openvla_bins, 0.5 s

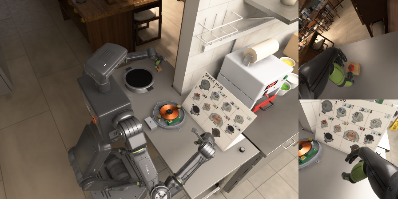R 285 230 1239, -30 28 91, 79 -46 40, 36, tips 15 21 125, 23 72 125, 7 73 125, -10 40 66, -22 39 59. L 76 -269 1767, -3 65 76, -48 66 -58, 22, tips 17 -21 107, 17 -73 108, 6 -43 75, -10 -41 66, -22 -39 59. Base. Camera 1205, 2 -65 -76

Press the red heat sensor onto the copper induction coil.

128 128 128 128 128 128 96 128 128 128 128 128 128 128 128 128 128 128 128 128 128 128 128 134 136 128 128 128 48 128 128 128 128 128 128 128 128 128 128 128 129 128 128 128 128 128 128
